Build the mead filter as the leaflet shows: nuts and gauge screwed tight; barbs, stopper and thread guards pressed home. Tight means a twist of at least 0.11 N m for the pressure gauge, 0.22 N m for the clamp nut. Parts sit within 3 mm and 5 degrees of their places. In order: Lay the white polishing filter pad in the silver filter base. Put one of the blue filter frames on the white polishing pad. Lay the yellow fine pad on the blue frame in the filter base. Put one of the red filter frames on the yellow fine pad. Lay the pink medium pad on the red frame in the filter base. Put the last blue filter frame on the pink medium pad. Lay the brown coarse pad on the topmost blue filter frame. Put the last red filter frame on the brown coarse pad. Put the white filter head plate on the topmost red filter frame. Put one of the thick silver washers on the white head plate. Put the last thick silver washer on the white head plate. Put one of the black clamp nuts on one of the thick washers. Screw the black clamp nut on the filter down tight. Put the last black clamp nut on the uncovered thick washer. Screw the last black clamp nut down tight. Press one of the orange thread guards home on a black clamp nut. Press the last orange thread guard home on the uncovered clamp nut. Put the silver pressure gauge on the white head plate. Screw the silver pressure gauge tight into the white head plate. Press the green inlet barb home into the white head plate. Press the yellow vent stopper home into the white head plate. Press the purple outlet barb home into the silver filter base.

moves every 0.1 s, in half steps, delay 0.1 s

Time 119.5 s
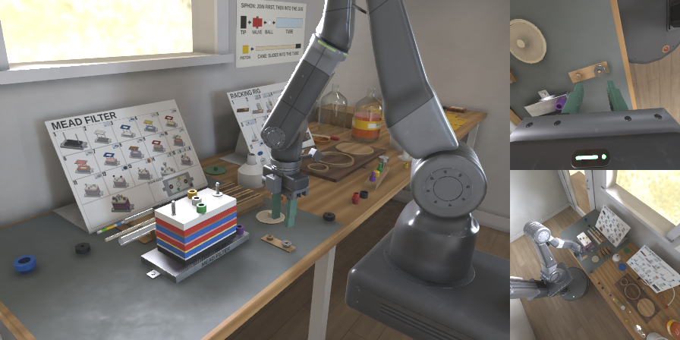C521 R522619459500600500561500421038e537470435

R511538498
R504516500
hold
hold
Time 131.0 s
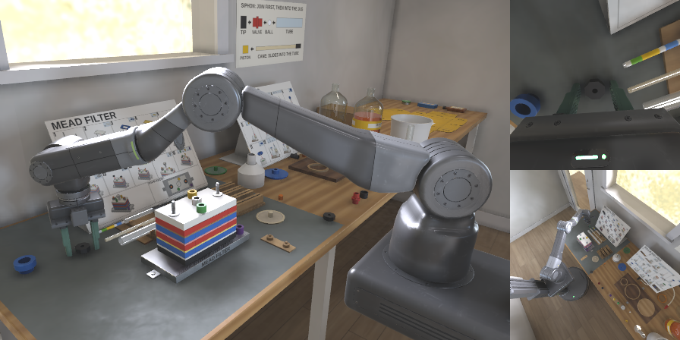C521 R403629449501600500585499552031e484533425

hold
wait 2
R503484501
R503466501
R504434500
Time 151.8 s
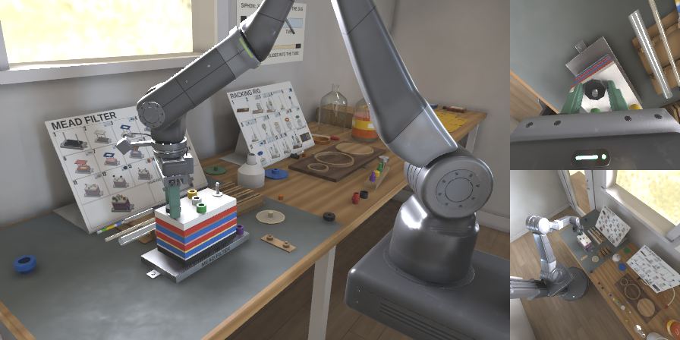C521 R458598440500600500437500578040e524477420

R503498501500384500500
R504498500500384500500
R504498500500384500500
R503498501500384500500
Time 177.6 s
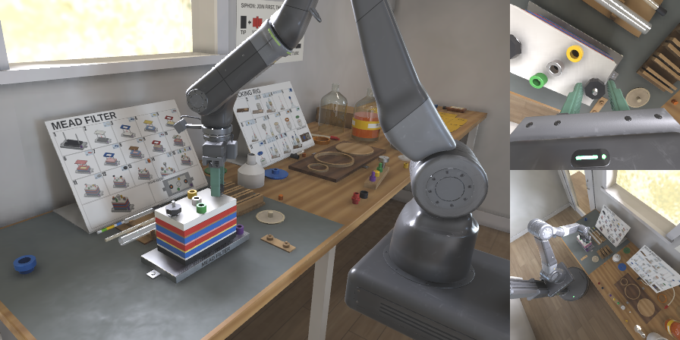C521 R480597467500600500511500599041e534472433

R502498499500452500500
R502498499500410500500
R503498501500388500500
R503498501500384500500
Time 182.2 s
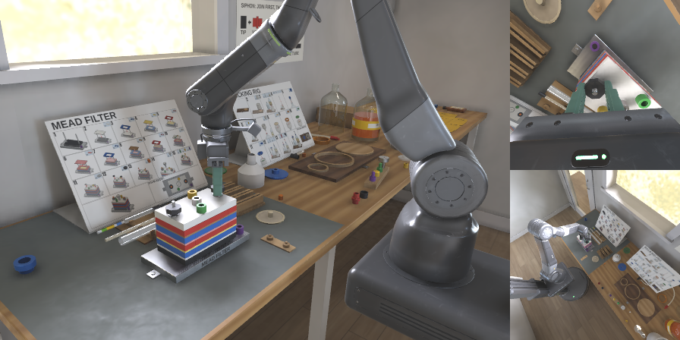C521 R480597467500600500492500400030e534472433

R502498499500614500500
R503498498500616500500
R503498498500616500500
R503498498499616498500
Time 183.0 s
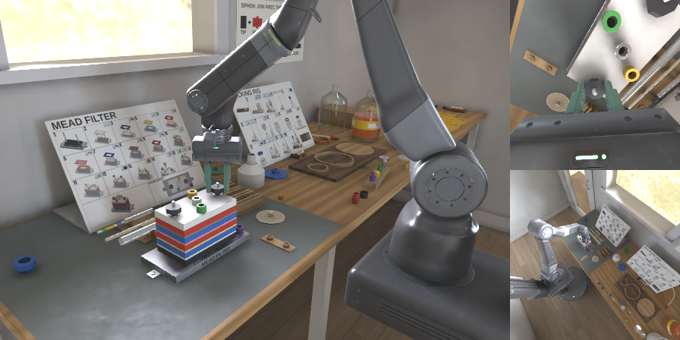C521 R480598467500600500402500520030e534472433

R502498499499616498500
R502498499500614500500
R502498499500614500500
R502498499498616501500
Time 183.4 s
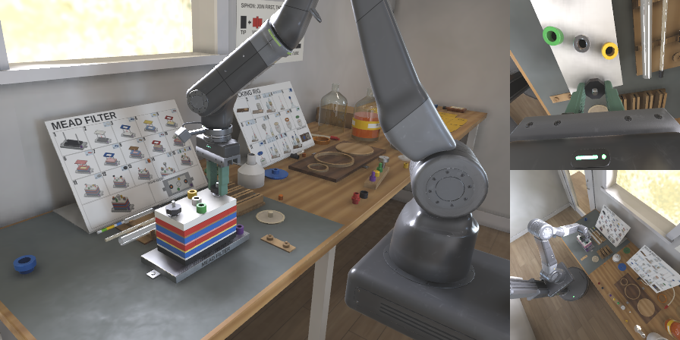C521 R480598467500600500450500586030e534472433

R502498499498608501510
R502498499498568501509
R502498499498526501500
hold
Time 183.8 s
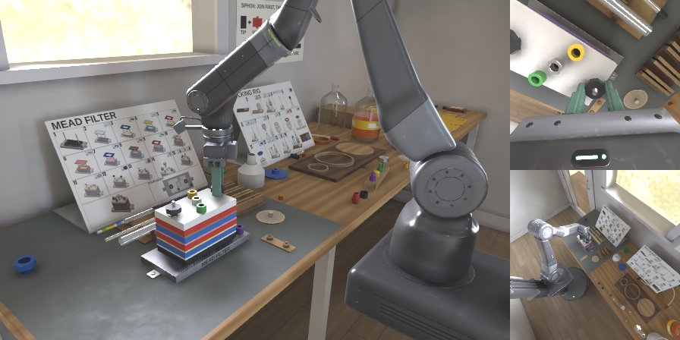C521 R480598467500600500509500600038e534472433

R502500499500492500500
R502500499500454500500
R502498499500410500500
R503498501500388500500
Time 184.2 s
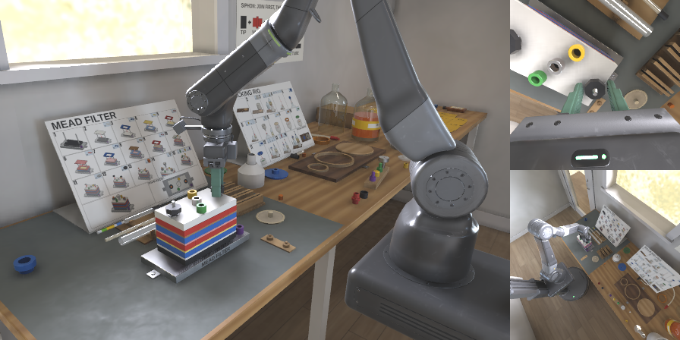C521 R480598467500600500487500599039e534472433

R502498499500386500500
R502498499498386501500
R502498499498384501500
R503498501500384500500
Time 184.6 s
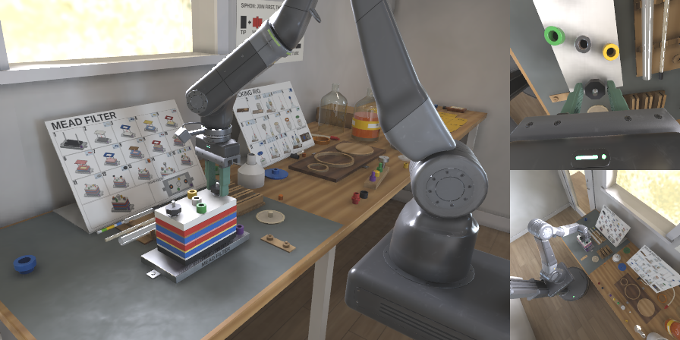C521 R480598467500600500418500557039e534472433

R503500501500384500500
R502500499500384500500
R502498499500386500500
R502498499500386500500
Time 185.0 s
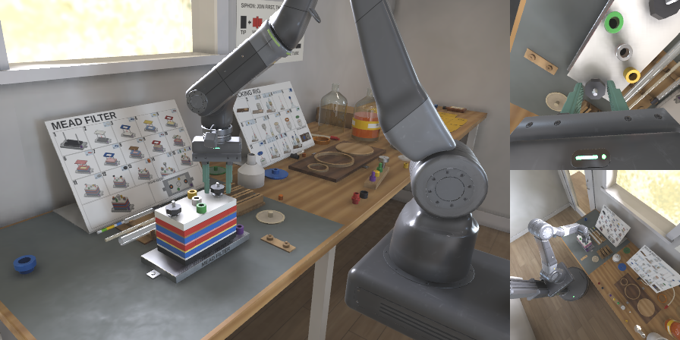C521 R480598467500600500403500476039e533472433

R502498499500384500500
R502498499500384500500
R502498499500384500500
R503498501500384500500
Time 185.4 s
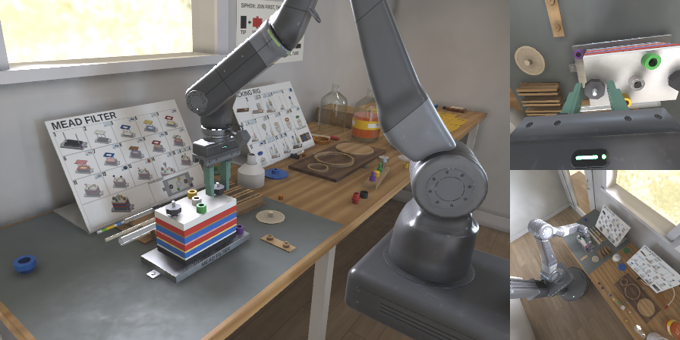C521 R480598467500600500454500411039e533472433

R502500499500386500500
R502500499500386500500
R502498499500384500500
R503498501498384501500
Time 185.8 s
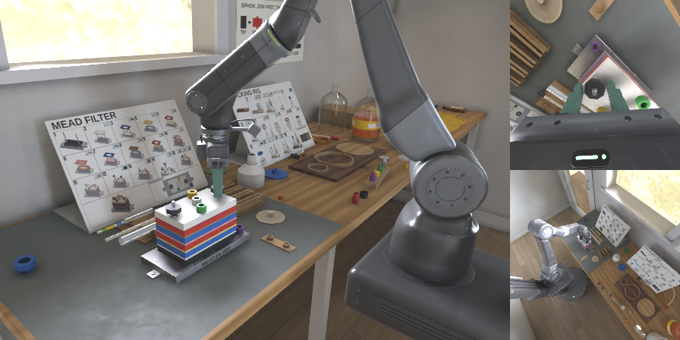C521 R480598467500600500536500407039e533472433

R503498501498384501500
R502498499500386500500
R502498499501386502500
R502498499501384502500
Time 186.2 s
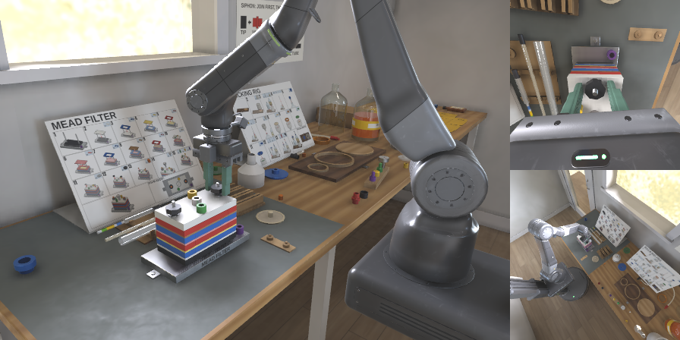C521 R480598467500600500594500465039e534472433

R503498501500384500500
R503498498500384500500
R502500499500392500478
R502498499500432500500
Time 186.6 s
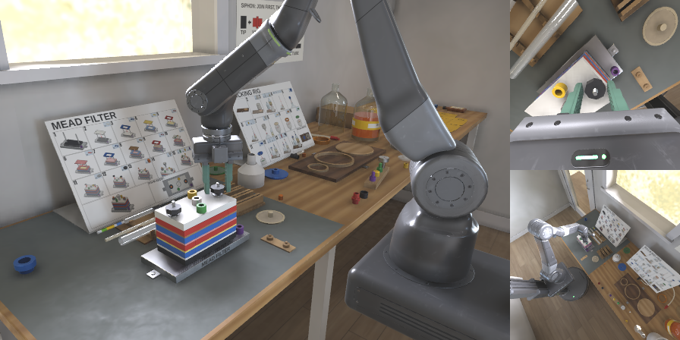C521 R480598467500600500584500554039e534472433

R503498501500474500500
hold
hold
hold
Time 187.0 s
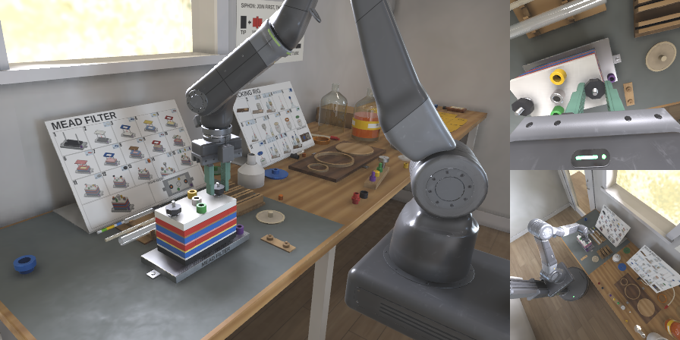C521 R480598467500600500577500564031e534472433

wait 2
R502500499501548502500
R502500499501594502500
R502500499500614500500
R502500499500616500500
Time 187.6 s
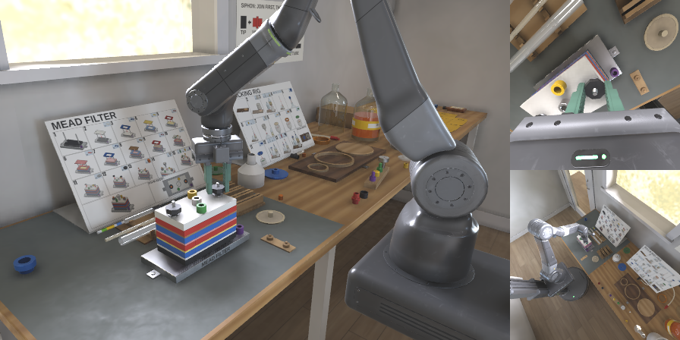C521 R480598467500600500600500504031e534472433

R502500499500616500500
R502500499500616500500
R502500499500616500500
R502500499500616500500
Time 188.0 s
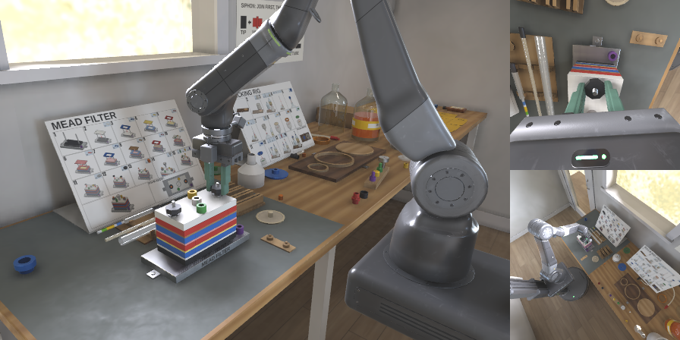C521 R480598467500600500576500435031e534472433

R502500499500616500500
R502500499502614499500
R502500499502614499500
R502500499500616500500
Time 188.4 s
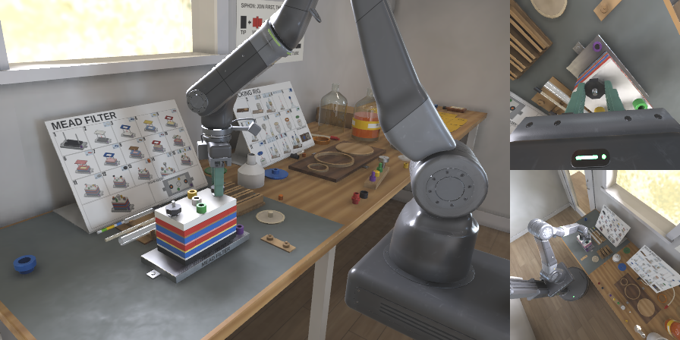C521 R480598467500600500503500400031e534472433

R502500499500616500500
R502500499500616500500
R502500499500616500500
R502500499499616498500
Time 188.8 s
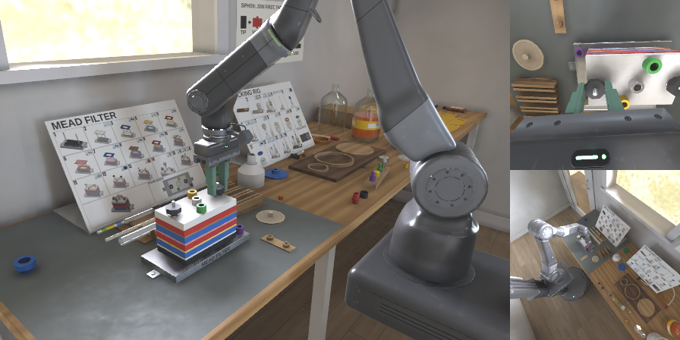C521 R480598467500600500427500432031e534472433

R502500499499616498500
R502500499499616498500
R502500499499616498500
R502500499499616498500
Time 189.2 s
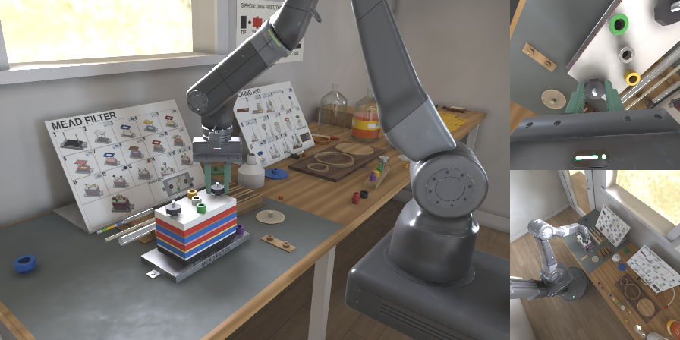C521 R480598467500600500400500510031e534472433

R502500499499616498500
R502500499499614498500
R502500499499614498500
R502500499500616500500
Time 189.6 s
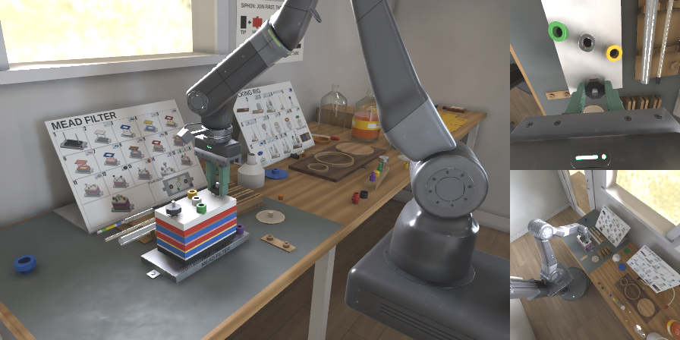C521 R480598467500600500441500581031e533472433

R502500499498616501500
R502500499498608501510
R502500499498568501509
R502500499498526501500
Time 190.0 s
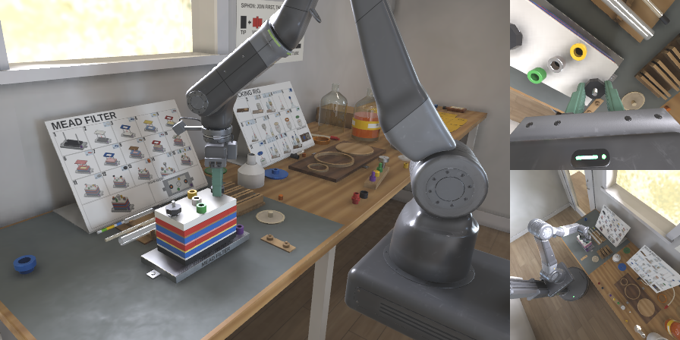C521 R480598467500600500510500600040e533472433

hold
R502498499500492500500
R502498499500454500500
R502498499500410500500
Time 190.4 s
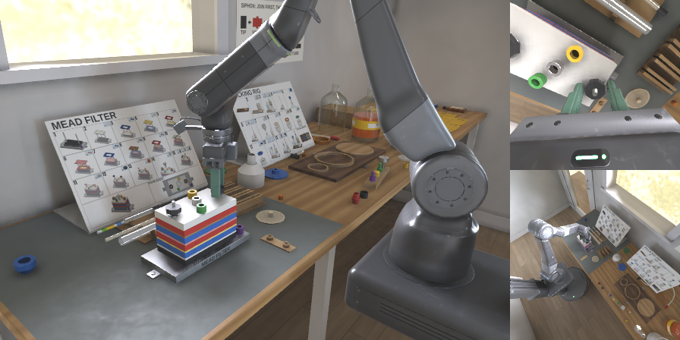C521 R480598467500600500497500600040e533472433

R503498501500388500500
R503498501500386500500
R502498499500386500500
R502498499498384501500
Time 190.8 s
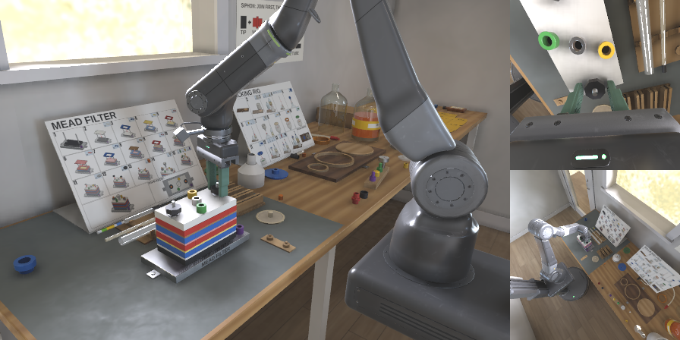C521 R480598467500600500424500566040e533472433

R502498499498384501500
R503498501500384500500
R502500499500384500500
R502500499500386500500
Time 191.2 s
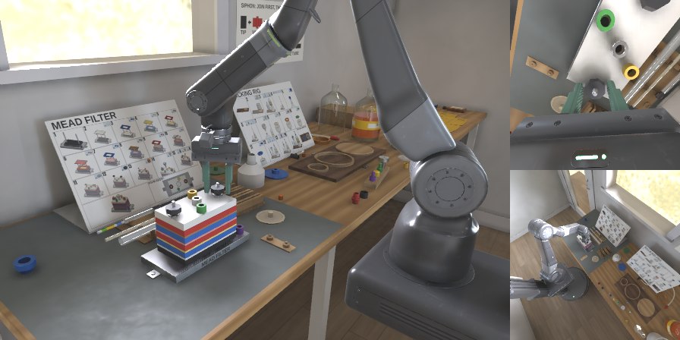C521 R480598467500600500401500486040e533472433

R502498499500386500500
R502498499500384500500
R502498499500384500500
R503498501500384500500
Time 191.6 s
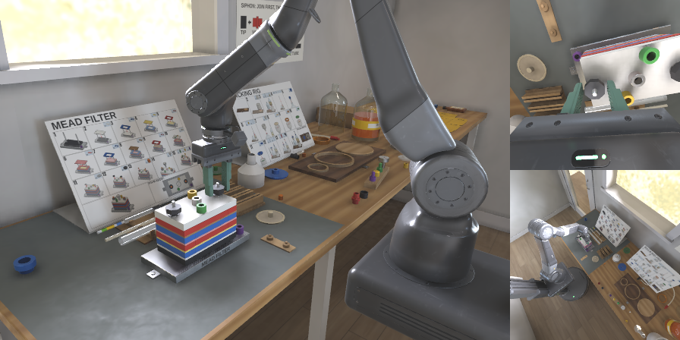C521 R480598467500600500444500417040e533472433

R503498501500384500500
R502500499500386500500
R502500499500386500500
R502498499500384500500
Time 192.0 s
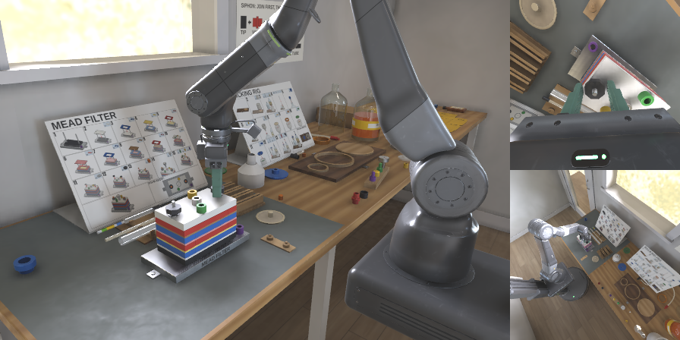C521 R480598467500600500525500403040e533472433

R503498501498384501500
R502498499498384501500
R502498499500386500500
R502498499501386502500
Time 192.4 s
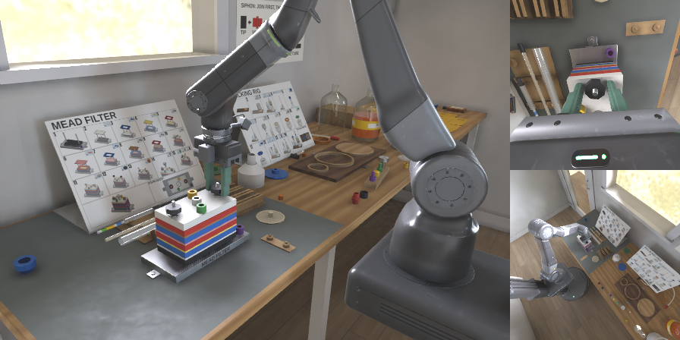C521 R480598467500600500589500455040e533472433

R502498499501384502500
R504498500500384500500
R504498500500384500500
R503500501500392500478
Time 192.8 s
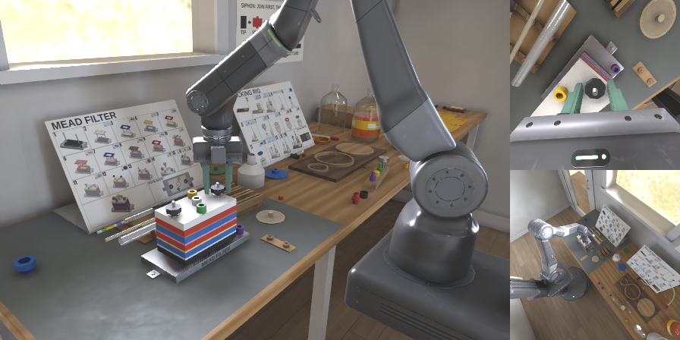C521 R480598467500600500593500537040e534472433

R502500499500432500500
R502498499500474500500
R502498499
hold
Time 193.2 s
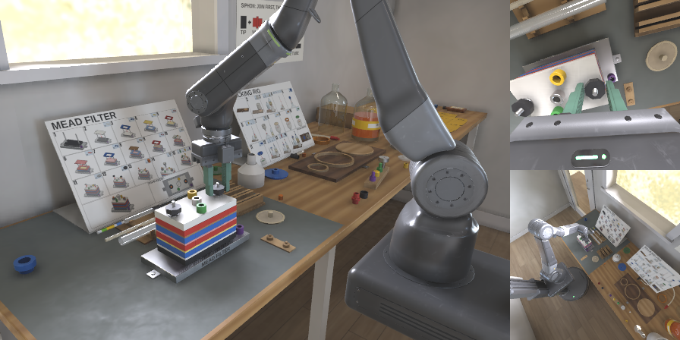C521 R480598467500600500577500563031e533472433

hold
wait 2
R502498499500548500500
R502498499500594500500
R502498499500614500500
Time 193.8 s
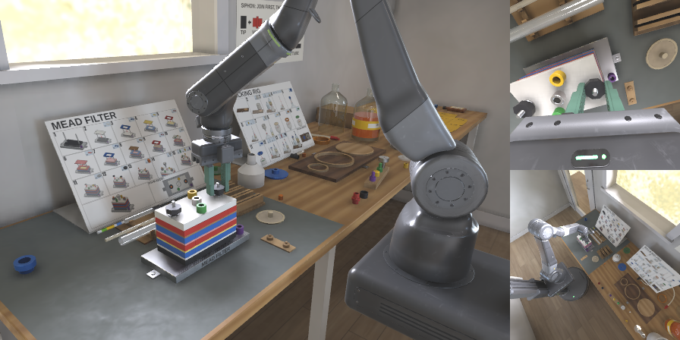C521 R480598467500600500590500544031e533472433

R502498499500616500500
R502498499500616500500
R502498499500616500500
R502498499500614500500
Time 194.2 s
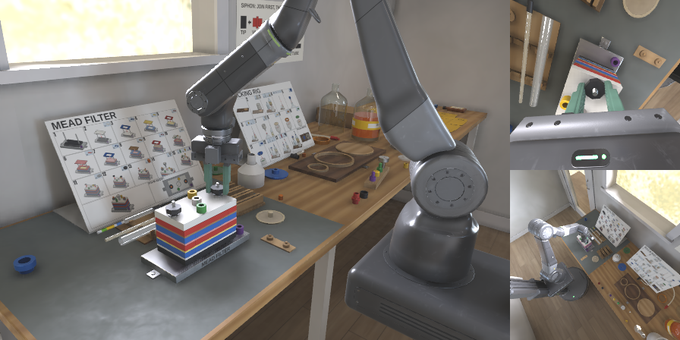C521 R480598467500600500588500453031e533472433

R503498501500614500500
R503498501500616500500
R503498501502616499500
R502498499500616500500
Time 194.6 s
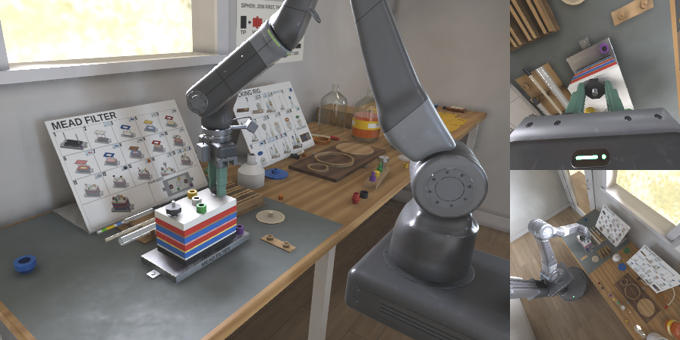C521 R480598467500600500523500403031e533472433

R502498499500616500500
R502498499500616500500
R502498499500616500500
R502498499499614498500
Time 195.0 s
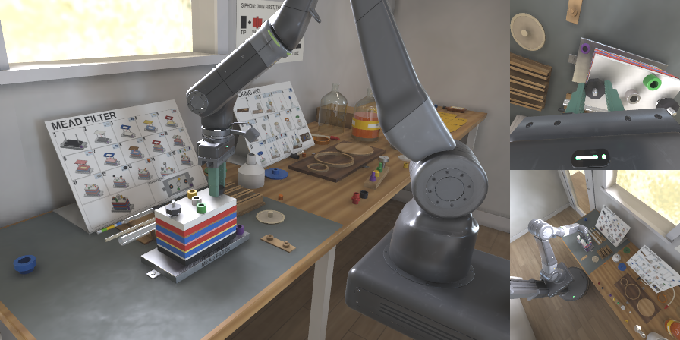C521 R480598467500600500451500413031e533472433

R503498498499614498500
R503498498500616500500
R503498498499616498500
R502498499499616498500
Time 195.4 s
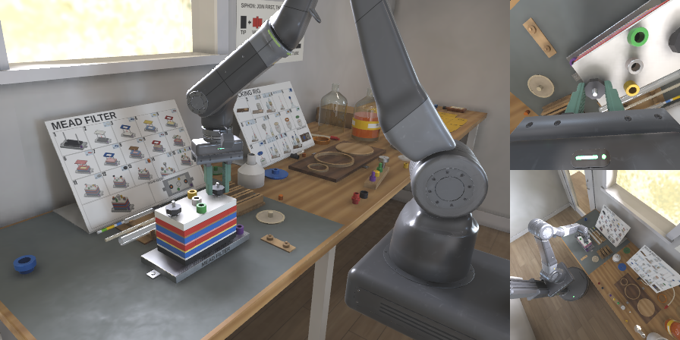C521 R480598467500600500402500478031e533472433

R502498499499616498500
R502498499499616498500
R502498499500616500500
R502498499500614500500
